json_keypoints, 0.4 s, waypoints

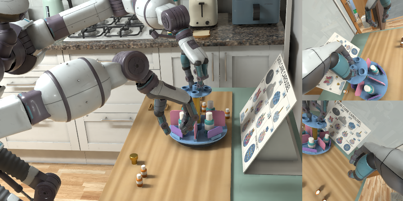R 806 -291 211, 0 0 -100, 95 31 0, 28, tips 22 34 153, 34 82 154, 9 82 154. L 848 7 221, 3 -2 -100, -71 71 -3, 10, tips 22 -36 153, 24 -76 155, 9 -56 78. Base. Camera 963 -1377 821, -18 89 -42, 98 16 -8
{"right": {"points": [806.4, -292.0, 331.1, 783.6, -298.9, 211.1, 829.0, -284.0, 211.1], "thumb": [21.5, 33.8, 153.4], "index": [33.9, 81.6, 154.4], "middle": [9.0, 82.3, 154.1]}, "left": {"points": [844.5, 9.5, 340.8, 837.5, 17.7, 220.4, 858.3, -3.2, 221.4], "thumb": [22.3, -36.0, 153.1], "index": [23.9, -76.0, 154.9], "middle": [8.8, -55.8, 78.4]}, "base": [0.0, 0.0, 0.000]}

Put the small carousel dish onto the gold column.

{"right": {"points": [806.3, -292.1, 331.0, 783.6, -299.0, 211.0, 828.8, -284.1, 211.1], "thumb": [21.4, 33.7, 153.4], "middle": [9.0, 82.5, 154.1]}, "left": {"points": [844.4, 9.4, 331.4, 840.9, 14.2, 211.1, 855.0, 0.1, 211.8], "thumb": [24.2, -49.1, 150.0], "index": [25.4, -62.9, 151.2], "middle": [8.8, -55.9, 78.5]}, "base": [0.1, 0.1, 0.000]}
